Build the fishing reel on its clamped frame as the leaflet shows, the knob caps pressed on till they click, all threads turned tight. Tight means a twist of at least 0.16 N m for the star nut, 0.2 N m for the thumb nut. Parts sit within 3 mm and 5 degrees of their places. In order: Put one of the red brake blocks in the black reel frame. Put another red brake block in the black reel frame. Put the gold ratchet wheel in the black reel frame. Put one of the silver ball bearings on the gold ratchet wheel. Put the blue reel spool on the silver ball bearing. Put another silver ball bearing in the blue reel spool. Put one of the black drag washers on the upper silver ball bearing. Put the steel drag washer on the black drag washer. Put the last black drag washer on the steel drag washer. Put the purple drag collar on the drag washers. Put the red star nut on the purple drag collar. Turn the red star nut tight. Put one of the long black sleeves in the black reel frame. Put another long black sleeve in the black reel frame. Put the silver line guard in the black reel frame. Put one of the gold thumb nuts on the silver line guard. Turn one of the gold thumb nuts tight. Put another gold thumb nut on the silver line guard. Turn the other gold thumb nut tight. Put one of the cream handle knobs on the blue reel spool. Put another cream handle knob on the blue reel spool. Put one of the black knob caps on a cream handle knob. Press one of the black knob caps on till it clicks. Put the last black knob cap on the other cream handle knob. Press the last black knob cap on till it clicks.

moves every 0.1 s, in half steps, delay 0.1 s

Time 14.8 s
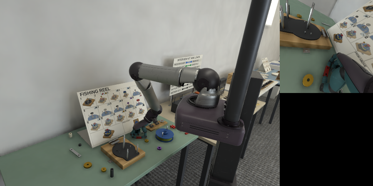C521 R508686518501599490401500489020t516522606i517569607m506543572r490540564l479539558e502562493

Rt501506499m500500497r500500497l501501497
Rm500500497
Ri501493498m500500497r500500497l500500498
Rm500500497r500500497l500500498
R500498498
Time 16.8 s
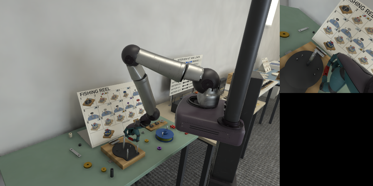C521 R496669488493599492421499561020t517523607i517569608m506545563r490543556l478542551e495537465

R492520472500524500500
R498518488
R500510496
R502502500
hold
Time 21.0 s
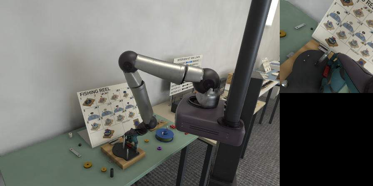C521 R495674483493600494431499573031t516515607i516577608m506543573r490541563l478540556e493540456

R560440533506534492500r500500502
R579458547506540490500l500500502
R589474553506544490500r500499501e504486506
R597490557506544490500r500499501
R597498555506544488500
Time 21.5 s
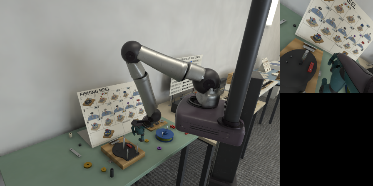C521 R507664490497600499451500587029t516516607i516577608m506543574r490541565l478540559e495532456

R599506555504544488500l501499501
R597508555504544488500
R599510557502544488500
R597510555502542488500
R597510555500544488500
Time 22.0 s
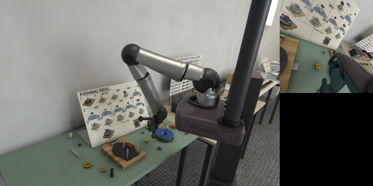C521 R531666503507600501486500599029t516516607i516577608m506543574r490540566l479539560e495538468

R597510555500544488500
R597510557500544488500
R597510557500542488500
R597510555498542488500
R597510555496544488500
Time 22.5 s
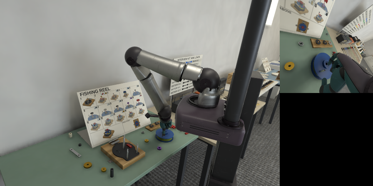C521 R553668515516599497519500598029t516516607i516577608m506543574r490540566l479539560e499542483

R595510555496544488500
R597510555496544488500
R597512555494544488500
R595512555494544488500
R595514555494542490500
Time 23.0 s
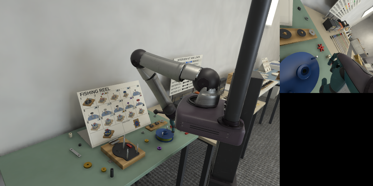C521 R575671527521597487551500586029t516516607i516577608m506543574r490540566l479539560e505548497

R591516553494540490500
R583520547494538492500
R570524539494534492500
R548528527496524494500
R530532516496516496500
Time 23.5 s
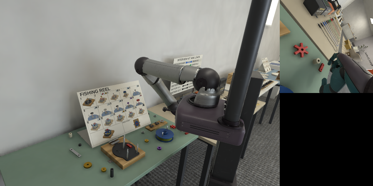C521 R593675537522594476574500567029t516516607i516577608m506543574r490540566l479539560e509562504

R514522506
hold
R502502498
hold
hold
hold
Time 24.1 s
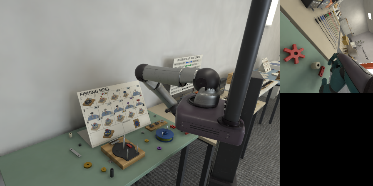C521 R596679539522594473577500564029t516516607i516577608m506543574r490540566l479539560e510567504

hold
R500500496
hold
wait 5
R506502496500496500500
R508508494500492500500
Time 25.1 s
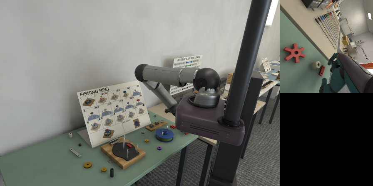C521 R595679538522594473577500564029t516516607i516577608m506543574r490540566l479539560e510567504

R508516496
R506524498
R502528498
R502526498
R500518498
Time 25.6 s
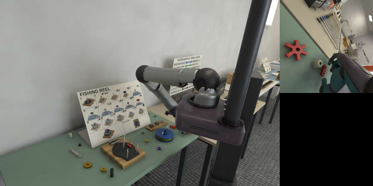C521 R597683538523594474575500566029t516516607i516577608m506543574r490540566l479539560e511571505

hold
R502502498
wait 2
Rt501506499i500495500
hold
Ri501495500
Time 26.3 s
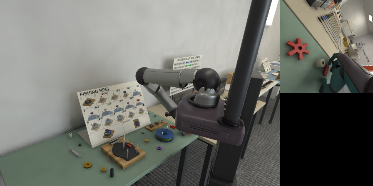C521 R596685538523594474575500566027t516518607i516576607m506543574r490540566l479539560e511572504

Ri501495500
hold
Rt500498500i500500501
Rt500499500i500499500r500500499l500500499
Rt500503499i500497499m500500497r500500497l500500498
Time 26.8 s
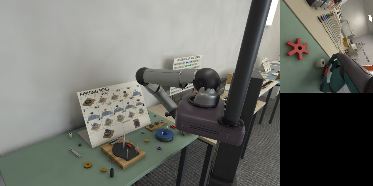C521 R597685538523594474575500566022t516521606i517571607m506543574r490540566l479539559e511572504

Rt501505499i501494498l501500497
Rt501505499i501494499m500500497r500500497
Rm500500497r500500497l501501497
Rt500502500i500497500m500500497r500500497
Rt500503500m500500497r500500497l500500498
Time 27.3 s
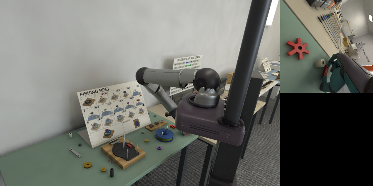C521 R596685538523594474575500566019t517523606i517569607m506543570r491540561l479539555e511572504

R500498498500498502500t500504499i501495499m500500497r500500497l500500498
R494482494500494502500m500500497l500500498
R484464488500490500500t500505498i501494498m500500497r499501498l500501498
R462450476502482500500t500503499i501495499
R438448459500474500500t499501499i500497499m500501499r500502499l500501499
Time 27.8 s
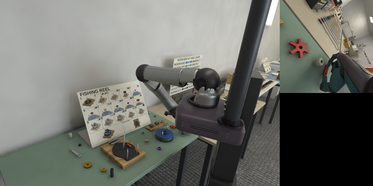C521 R594680536524594476571500571019t517523606i517570607m507543564r490540558l479540552e510565504

R417450445500466500500m500501501r500502500l500501501
R405454439500462500500r500501501l500500501
R399458435500462500500m500500502
R399462433500462500500i501496499m500500501
R399464433500462500500t500503499i501495498m500500499
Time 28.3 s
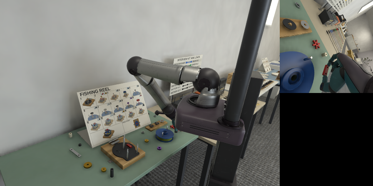C521 R573670524530594484549500587019t516523606i517570608m506544566r490542558l478541553e497552482

R397464433500462500500i501494498r500501499l500501499
R397464433500462500500t501504499m500501498r500501498
R397464435498462500500m500501498l500501498
R399466435498462500500t500503499i500495499
R399466435498462500500t499501499i500497499m500499500l501500500
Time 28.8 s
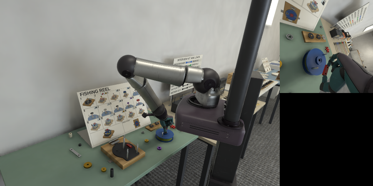C521 R549662509534594493521500598020t517523606i517570607m507545563r490543556l478542551e492545443

R397466435500462502500m500499502r500500501l501499502
R397464433500462502500m500499503r500499502
R397464435500462500500l500499502
R399464435500460500500
R397466437500460500500
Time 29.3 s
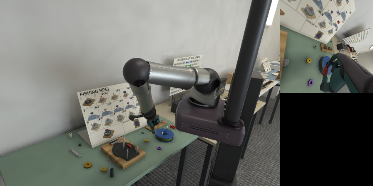C521 R528655497534594502495500600019t516523606i517570607m506544566r490542558l478541553e501542411

R397466435498462500500
R397466437498462500500
R397466435500462502500
R397472435500462502500
R397484435500462502500
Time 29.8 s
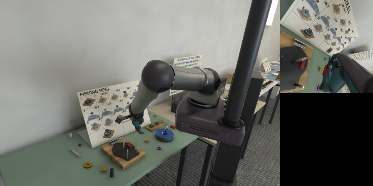C521 R502647481532594513463500593019t516523606i517570607m506544566r490542559l478540554e520539387

R399508437500462500500
R405534441500460500500
R426564455500462500500
R452588469500464502500t500501500r500500501
R478594486498474502500t500502500i501496499
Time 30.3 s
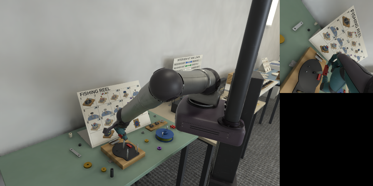C521 R482656470527594522437500578019t516523606i517570607m506544566r490542559l478540554e522547383

R492588494498484502500i501495498m500500499r500501499l500501499
R500570500t500503499i501494498m500501498l500501498
R504552500i500495499r499501498
R504530500t500502499i500496499m500500498
R504512502500500500500t500501499i500497499m500499500l501500500
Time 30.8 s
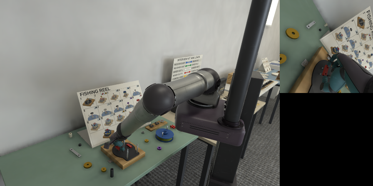C521 R481671469525594523432500573020t516523607i517569608m507545564r490543557l478541552e519558385

Rm500499502r500499501l501499501
Rt500502499m500500502
Ri501495498l500500501
Rt500503499m500501499r500501499l500501500
Rl500501499
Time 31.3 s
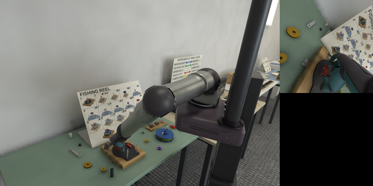C521 R481671469525594523432500573019t517523606i517569607m506545565r490542558l478541553e519558385

Rm500500498
R504498502
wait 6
R502500502
R502500502500502500500
R502504502500504500500
R504508502
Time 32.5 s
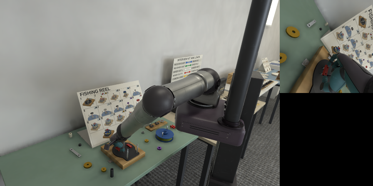C521 R481671469526594523432500574019t517523607i517569607m507544564r490543557l478542552e519558385

R504512502
R504512502500500502500
R504514502r500500499
R504514500t500504499i501494498l500500499
R504514500m500501499
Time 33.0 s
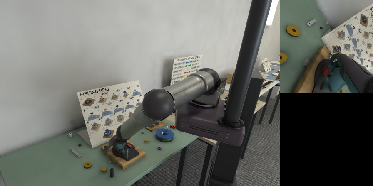C521 R481674469526594523433500574019t517523607i517569607m507544564r490543557l478542551e519562385

R504512500
Rt500505498
Rr500501499
hold
R502500502
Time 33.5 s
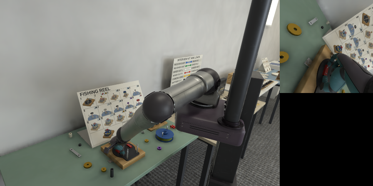C521 R481676469526594523433500574020t516523606i517570607m506545563r490543556l478542551e519563385

hold
Rt500503499i500495498
Rt500501500i500499500
Rt500499500i500501500
Rt500496500i500503500
Rt499494500i500505500m500500501r500500501
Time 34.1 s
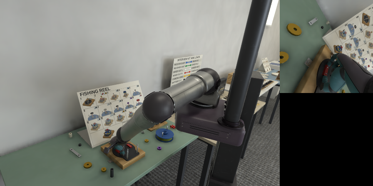C521 R481676469525594523433500574022t516521607i517571607m506545563r490543556l478542551e519564385

Ri499506500m500499505r500499502l500499501
Rt500498500m500499506r500498506l501498505
Ri499503500m500500506r500499504l500498505
R502494500498500502500t501499500m500500506r500499506l500499508
R494476496494500506500t500499500m500499505r500499505
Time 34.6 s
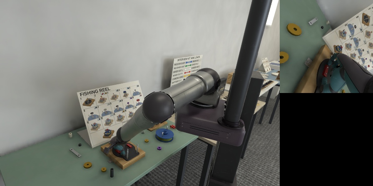C521 R481676469525594523433500574029t516517607i516577607m506545570r490542561l478539555e519564385

R480462490488500514500r500498503l501500505
R458464480480500522500r500500502
R438476469474498528500r500500501l501500500
R426490461470498532500l500500499
R420498459468498534500
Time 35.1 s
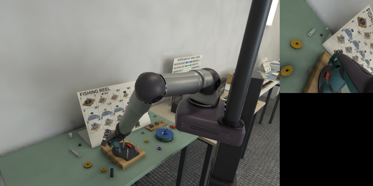C521 R470670464510599509432500574030t516516607i516578607m506543574r490540566l479539561e509546397

R420504459468498536500l500500499
R420508459468498536500
R420510459468498536500
R422514459468498534500
R426520461468498532500
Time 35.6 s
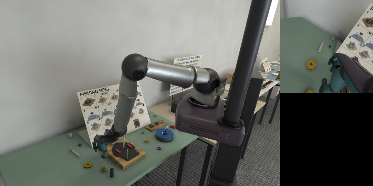C521 R451673454484598485431500573030t516516607i516578607m506543574r490540566l479539560e498540421

R436526465472498530500
R456532476478498524500
R476534486484498516500
hold
R500512498
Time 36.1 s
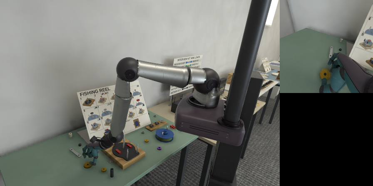C521 R441678448469591471430500572030t516516607i516578607m506543574r490540566l479539560e493546433

hold
hold
hold
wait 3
R504514502
R504528502
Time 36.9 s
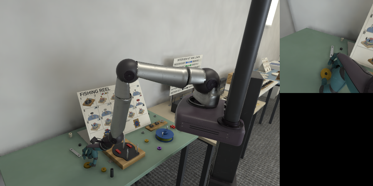C521 R441680448469590470430500572030t516516607i516578607m506543574r490540566l479539560e492548435

R504534502
R504528500
R504518500
hold
hold
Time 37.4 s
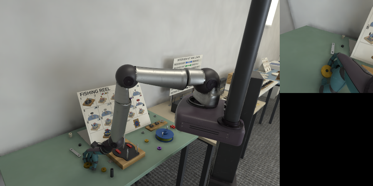C521 R441685448469590470430500572030t516516607i516578607m506543574r490540566l479539560e492554435

hold
Rt500505499i500495500
hold
R502500502t500505500i500495500
Rt500500501i500500501
Rt500501500i500498500r500500499l500500499
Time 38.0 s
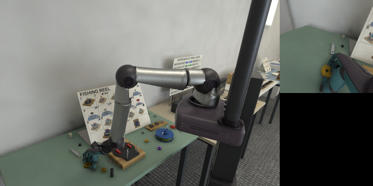C521 R441685448469590470430500572024t516520606i516574607m506543574r490540566l479539560e492554435

Rt500503499i501496499m500500497r500500497l500500497
Rt500505499i501494498
Rm500500497r500500497l501500497
Ri500495499m500500497r500500497
R502500500500502502500t500503500i500497500m500500497r500500497l501501498
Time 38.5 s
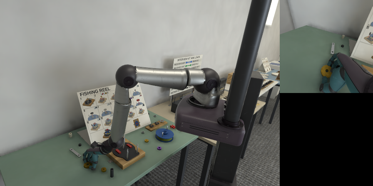C521 R441685448469590470430500572023t517520606i517573607m507544570r490540562l479539556e492554435

Rm500500497l500501498
Rm500500497r500501498
R502500500500500500500t500504499i501496499m500501498l500501498
R502496500t500505499i501494499m500501498r499501498
R504480502500496500500t500506499i501494498m500501498r499501498l500501498
R508456504500494500500t500505499m500500498e502462506
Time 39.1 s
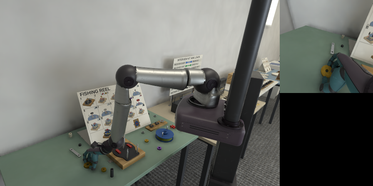C521 R441685448469590470431500572023t516521606i517573608m507544565r490541559l479541553e492554435

R522430514500488500500t500503499i500497499r500501499e504434520
R538416524500484500500m500500501r500501500
R560410537500480500500m500500502r500500501l500499501
R574414545498476500500t500504499
R585420551498474500500i501496499m500500499
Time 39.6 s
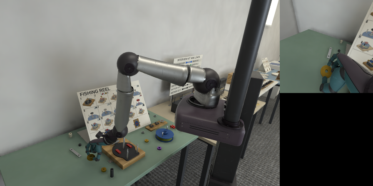C521 R448669452472590467423500564023t516521607i517572608m507545565r490542558l478541552e494536444

R593428555498474500500t501505498i501495498r500501499l500501499
R597432557500476500500t501506498i501494498r500501498e525440574
R599438559500476500500m500500499e527448572
R597442557498476500500e529454572
R595448557498476500500l501500499e529462572
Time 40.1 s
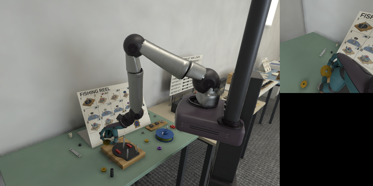C521 R469654464479590463413500549023t517521607i517572607m507545564r490543557l478542552e499522460

R587458553498478500500e525472564
R576472545498482500500
R556492531498486500500
R536510520
R518514510500496500500
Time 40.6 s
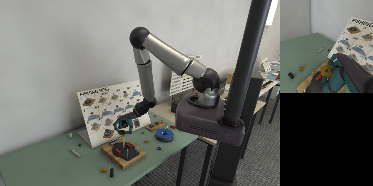C521 R486648473484590459407500536023t517521607i517572607m507545563r490543556l478542551e503519472

R508508504500498500500
hold
hold
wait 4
R502500502
R502502502
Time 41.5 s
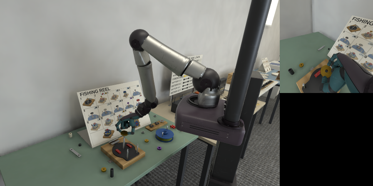C521 R487649474485590459406500535023t517521607i517572607m507545563r490543556l478542551e502521473

R502506504
R500508502
R502510502
R502512500
R504514500
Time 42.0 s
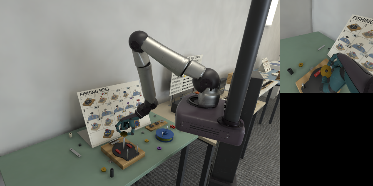C521 R487651475485590459406500535023t517521607i517572607m507545563r490543556l478542551e502522473

R502512500
R502512500
R502512500
R504514500
R502512502
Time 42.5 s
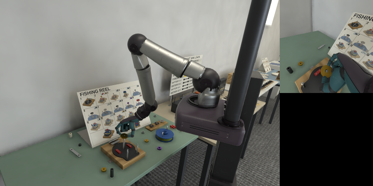C521 R487654474485590459406500535023t517521607i517572607m507545563r490543556l478542551e500526474

R502508502
hold
hold
hold
R502518500
R502538500
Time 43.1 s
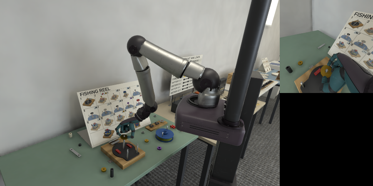C521 R487656475485590459406500535023t517521607i517572607m507545563r490543556l478542551e500528475

R502558502e482564506
R502564500t499506498m500501499r500501499
R502566500
R502562500
R502552500
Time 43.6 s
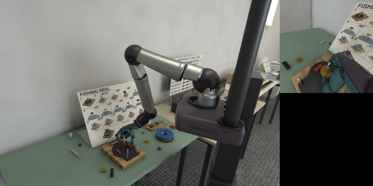C521 R487669475485590459406500535023t517521607i517572607m507546563r490543556l478542551e496543477

R502540500
R502524500
R502510500
hold
hold
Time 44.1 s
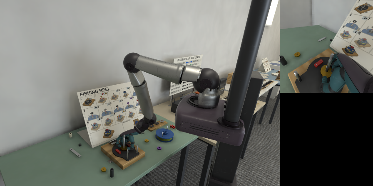C521 R487676475485590459406500535023t517521606i517572607m507546562r490543556l478542551e496548478

R502498500
hold
hold
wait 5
R502500500t499504499i500496499
R502502500t500501500i500499500
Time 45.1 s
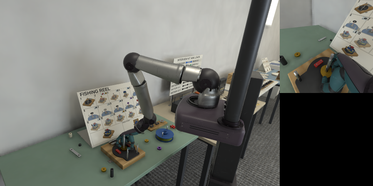C521 R487675475485590459406500535023t517521606i517572607m507546562r490543556l478542551e496548478

Rt500499500i500501500
Rt500496500i500503500
Rt499495501i500504500
hold
Rm500499504r500498504l500499503
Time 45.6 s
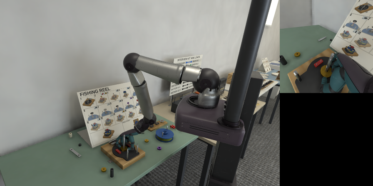C521 R487676475485590459406500535028t517518607i517575608m507546562r490543556l478542551e496548478

R502494500t500506499i500495500m500498512r500497510l500497509
R502474500t500504499i500498500m500498510
R502446500t500506499i500496499m500500504r500500503l501500503
R502414500t501506498i501495498m500500497r500500497l501501497
R504394502t500498500i500499500m500500501r500500501l500500501
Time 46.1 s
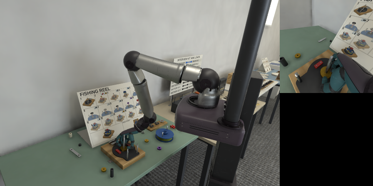C521 R487670475485590459406500535022t516522606i517573607m507544572r490541564l479539558e497540477

R508392516t500499500i500498500m500500502r500500502l500500501e530390488
R518406534500500500500t500496501i500500501m500500503r500500503l500500503
R531450564502500500500t500501500i500497500m499500500r499500500l501500500
R545494592504500498500i500501501m500500501r500500501l500500501
R553526609504500498500t500501500
